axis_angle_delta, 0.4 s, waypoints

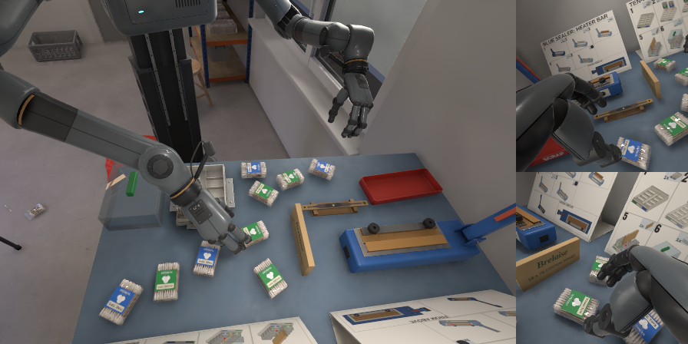R 647 -91 85, 6 48 -87, 100 -7 3, 59, tips 16 9 124, 27 85 125, 6 85 125, -13 40 66. L 561 284 174, 11 -31 -94, -96 22 -18, 62, tips 17 -8 124, 27 -86 125, 6 -86 125, -13 -40 67. Camera 869 -224 617, -49 39 -78, 53 84 8

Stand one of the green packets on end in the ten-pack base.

right position: 0.5 0.2 -0.5; rotation: 0.69 0.39 -0.62 3.9; thumb: 0.0 0.0 0.0; index: 0.0 0.0 0.0; middle: 0.0 0.0 0.0; ring: 0.0 0.0 0.0
left position: 1.0 0.0 -0.7; rotation: -0.73 0.65 0.23 19.4; gripper: 6.2; thumb: 0.0 0.0 0.0; index: 0.0 -0.1 0.0; middle: 0.0 0.0 0.0; ring: 0.0 0.0 0.0
